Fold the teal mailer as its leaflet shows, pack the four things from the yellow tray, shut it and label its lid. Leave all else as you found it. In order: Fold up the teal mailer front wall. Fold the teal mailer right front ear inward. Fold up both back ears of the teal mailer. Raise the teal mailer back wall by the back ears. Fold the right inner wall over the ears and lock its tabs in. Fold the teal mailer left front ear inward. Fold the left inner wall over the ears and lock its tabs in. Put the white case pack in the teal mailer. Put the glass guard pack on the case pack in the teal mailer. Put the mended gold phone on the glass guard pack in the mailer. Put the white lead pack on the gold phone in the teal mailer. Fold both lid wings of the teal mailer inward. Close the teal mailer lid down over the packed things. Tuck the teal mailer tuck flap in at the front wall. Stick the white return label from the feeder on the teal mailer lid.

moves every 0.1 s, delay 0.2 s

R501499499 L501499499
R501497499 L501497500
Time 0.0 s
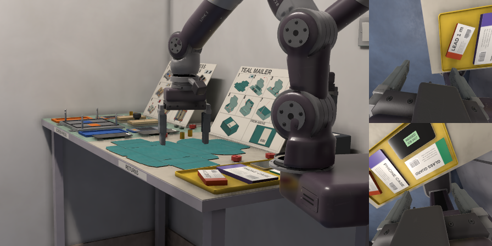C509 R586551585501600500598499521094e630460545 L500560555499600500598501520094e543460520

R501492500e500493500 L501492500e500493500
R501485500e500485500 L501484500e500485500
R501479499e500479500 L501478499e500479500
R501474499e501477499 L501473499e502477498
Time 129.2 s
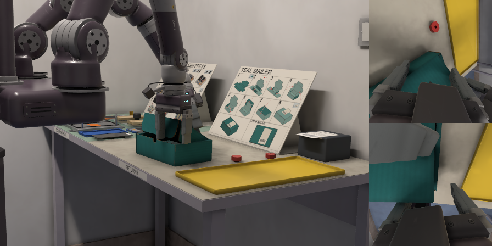C509 R493569613500600499575500434090e474450590 L512568640532582452497450413094e451469650

L498507499
L498511499
L498514499
R501499501 L498512499
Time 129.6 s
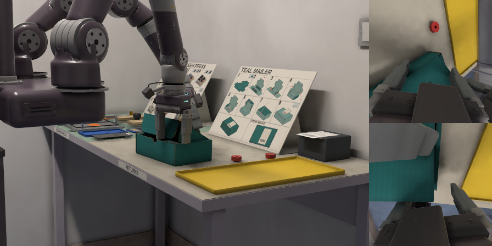C509 R493569613500600499575500434090e474450590 L512570640532582452497450413094e451471651

R499499500 L499511499
R497498499 L499511499
R495498497 L499510499
R492497494 L499508499
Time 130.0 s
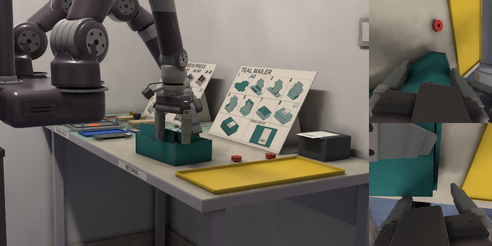C509 R492569613500600500575500434090e473450590 L512574640531581451497450414094e452474651

R489497493 L499507499
R487496491 L499507499
R487496491 L499507499
R488495492 L499506499
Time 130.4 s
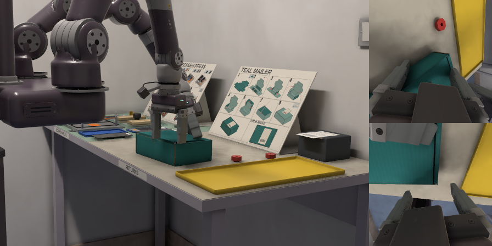C509 R488568610500600500575500434090e471447589 L512576640531582452497450414094e453476651

R490495493
R494497496 L499505500
hold
hold
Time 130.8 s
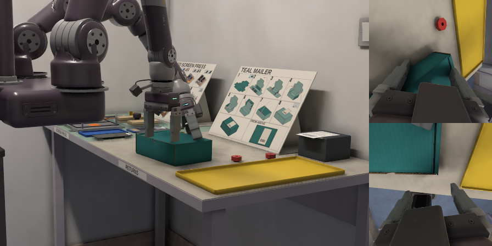C509 R484567608500600500575500434090e469445587 L512577640531581451497449414094e453477652

hold
hold
R514484499500485500493e504490493 L500483504508510496477e500501498
R529470499500470500481 L498463509513520492460
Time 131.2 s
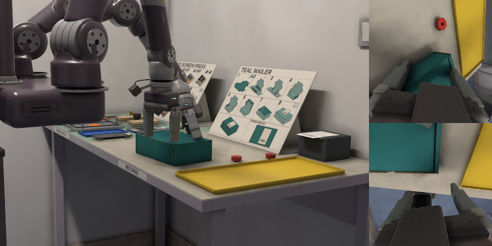C509 R484567608500600500575500434090e469445587 L512577640531581451497449414094e453477652

R543468502500459500500 L485456514516526489469
R551476504500453499487 L468465518516528490469
R557483508500449498500 L456476522516528490500
R559489510501448497486 L451484523515526491477
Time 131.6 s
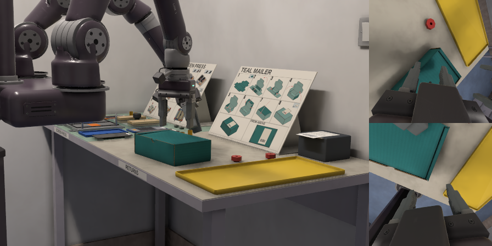C509 R501556609499600500598501481058e474441581 L506562645527586458462469413023e445464650

R560492511501447495500 L448487524514526491500
R559494511502450492490 L451488522513525492500
R557495512505471487500 L469493513508516495500
R558495513509492484500 L487497504
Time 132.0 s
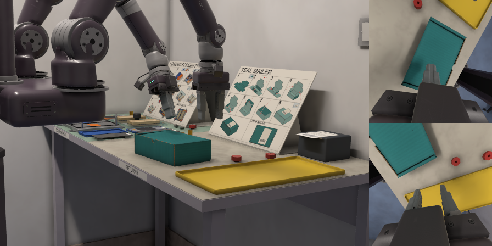C509 R525553613503600503585495552034e484447582 L486557655525591466430493429000e431453651

R559495514511502483500
R558495513511504483500
R555494513511505482500
R552494513511504482500
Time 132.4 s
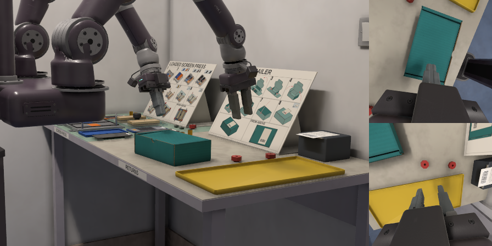C509 R549551619524596517579471554034e490452581 L483556656525591467426496433000e429452651

R549495513511503482500
R547497512511503482500
R545499512511503482500
R542499510510503482500
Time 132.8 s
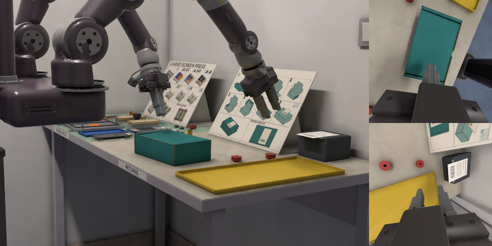C509 R570550625547583529571445544034e496459581 L483556656524591467426496433000e429452651

R534498509509502483500
R525498507508501486500
R513498503505500491500
hold
